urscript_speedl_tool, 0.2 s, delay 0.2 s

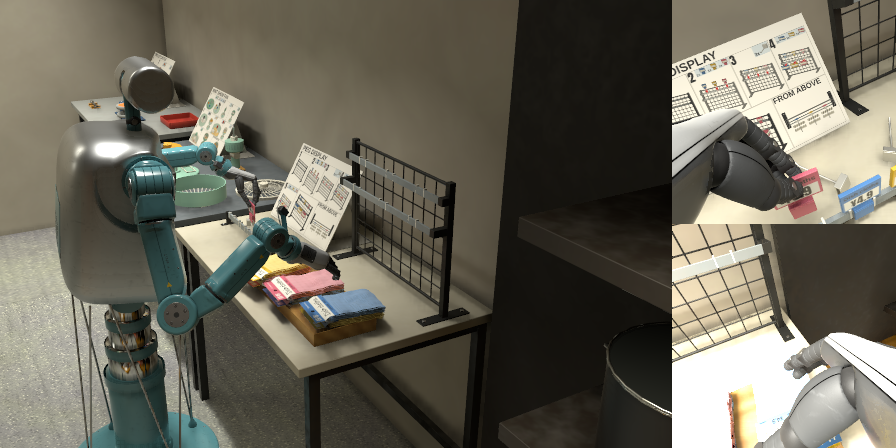R -59 808 1724, -3 67 74, 95 25 -18, 96, tips 15 -12 123, 21 106 124, 4 106 125. L -291 851 2328, 23 92 -31, -87 5 -49, 0, tips 15 -39 125, 22 -53 126, 4 -55 125. Base. Camera 1005, 0 37 93, 100 0 0

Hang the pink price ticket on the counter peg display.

speedl(in_tool([0.000, 0.000, 0.000, 0.00, 0.00, 0.00]), a=5) # right
rq_move(0) # right
set_thumb([0.000, 0.000, 0.000]) # right
set_index([0.000, 0.000, 0.000]) # right
set_middle([0.000, 0.000, 0.000]) # right
speedl(in_tool([0.039, -0.036, -0.047, 0.01, 0.00, -0.02]), a=5) # left
rq_move(255) # left
set_thumb([0.000, 0.000, 0.000]) # left
set_index([0.000, 0.000, 0.000]) # left
set_middle([0.000, 0.000, 0.000]) # left
set_base([0.000, 0.000, 0.00])
